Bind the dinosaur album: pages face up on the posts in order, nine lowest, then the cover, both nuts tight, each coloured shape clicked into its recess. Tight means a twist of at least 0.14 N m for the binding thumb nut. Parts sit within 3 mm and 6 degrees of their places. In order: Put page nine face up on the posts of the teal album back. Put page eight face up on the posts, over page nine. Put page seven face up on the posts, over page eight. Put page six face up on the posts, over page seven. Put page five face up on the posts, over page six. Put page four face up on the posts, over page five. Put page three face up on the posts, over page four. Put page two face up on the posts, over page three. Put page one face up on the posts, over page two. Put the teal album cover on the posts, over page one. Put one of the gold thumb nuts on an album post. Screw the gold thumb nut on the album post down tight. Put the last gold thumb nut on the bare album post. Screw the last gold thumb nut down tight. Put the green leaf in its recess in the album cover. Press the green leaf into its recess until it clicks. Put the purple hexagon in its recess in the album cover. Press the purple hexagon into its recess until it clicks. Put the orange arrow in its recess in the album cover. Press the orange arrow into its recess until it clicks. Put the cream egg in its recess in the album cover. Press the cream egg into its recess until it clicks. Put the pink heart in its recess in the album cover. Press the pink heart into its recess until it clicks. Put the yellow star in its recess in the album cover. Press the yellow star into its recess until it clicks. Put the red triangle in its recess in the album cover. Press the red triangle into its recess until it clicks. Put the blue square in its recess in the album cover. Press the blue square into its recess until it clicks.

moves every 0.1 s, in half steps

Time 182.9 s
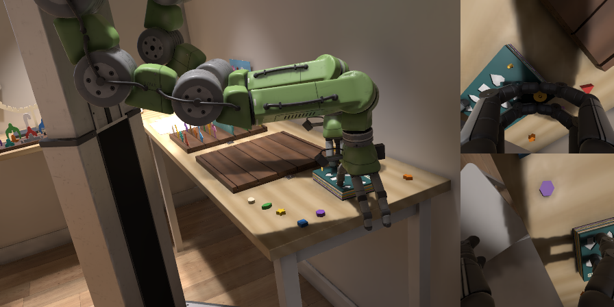C519 R555611454501600505495495600126t519406633i518594634m482593634r482406634e478537446 L559610506507600497545500590000t519509629i518496628m482494629r482506628e481543532

L502498499t500507501i500490502m500492501r500508501
Ri500489506 Lt500512503i500484503m500485502r500515502
Rm500496503 L503496500t500513503i500484503
L501496502
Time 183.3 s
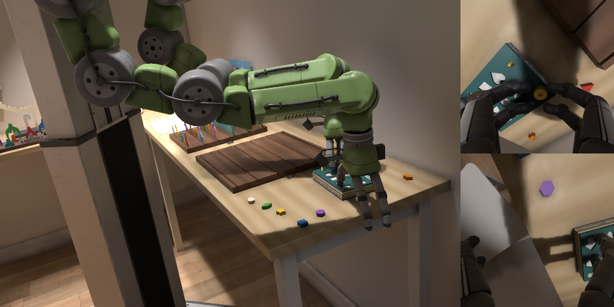C519 R555611454501600505495495600126t519406633i518594633m482593634r482406634e478537446 L559609506507600497544500590024t519521631i518481630m482481630r482519630e482543532

L498490501t500503500
Rm500497502 L498474501t500500499m500498500
Ri500490506 L500460510500494500500t500499499r500501500
L507464543499472498500
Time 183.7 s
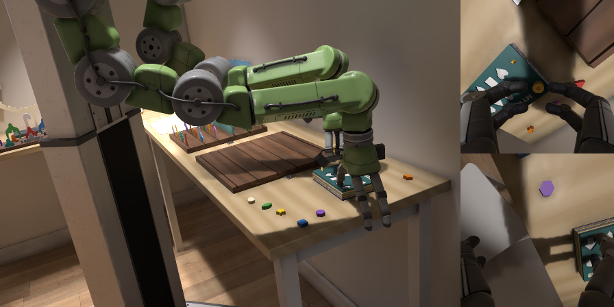C519 R555611454501600505495495600126t519406633i518594633m482593634r482406634e478537446 L559605507507600497543500590028t519522630i518478631m482479631r482521630e481542532

L512476580500448497500
L514490601500434497500
L515496606499430496500
L516498607499428496500
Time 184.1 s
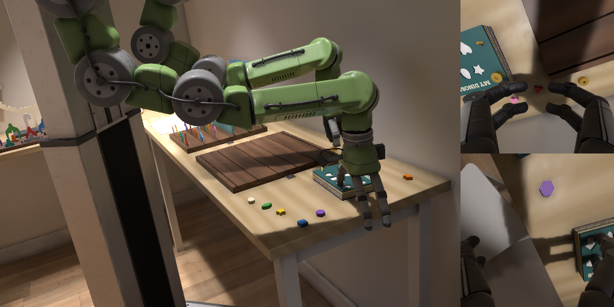C519 R555611454501600505495495600126t519406633i518594633m482593634r482406634e478537446 L563601529511599500493501600028t519522630i518478631m482478631r482521630e479540536

Rm500498502 L515500608502428496500
L516502607503430498500
L516506603503434498500
L511522575503450498500
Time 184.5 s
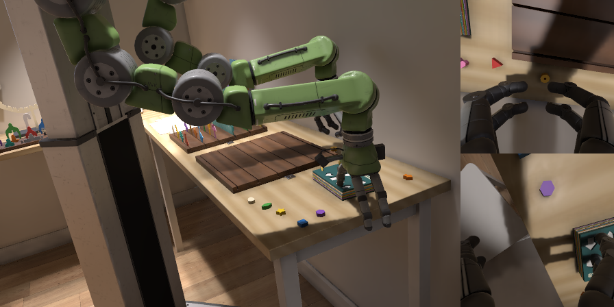C519 R555611454501600505496495600126t519406633i518594633m482594634r482406634e478537446 L566602552511599506446501584028t519522630i518478631m482478631r482522630e482539539

L507540543503472498500
Rm500498502 L502544519503488498500
Rm500498501 L501534504502496499500
L499522498
